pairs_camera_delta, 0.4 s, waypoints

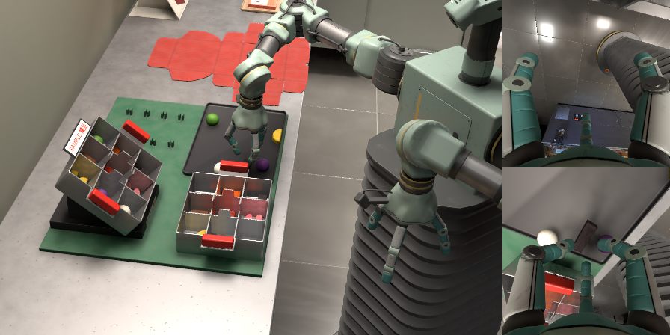R -8 -42 2051, -5 81 59, 98 16 -14, 40, tips 0 -28 146, 24 14 147, -24 14 146. L 279 151 1419, -4 81 59, -54 -51 66, 142, tips 0 82 147, 71 -41 147, -71 -41 147. Base. Camera 1259, 4 -81 -59

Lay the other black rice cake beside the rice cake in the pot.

R: position x=-1 y=+36 z=+27 rotation rx=+0.0 ry=+0.4 rz=+0.2 grip=+1 thumb thumb_x=+0 thumb_y=-1 thumb_z=-1 index index_x=+0 index_y=+0 index_z=+0 middle middle_x=+0 middle_y=+0 middle_z=+0 | L: position x=+0 y=+0 z=+0 | base forward=+0 left=+0 turn_left=+0.0
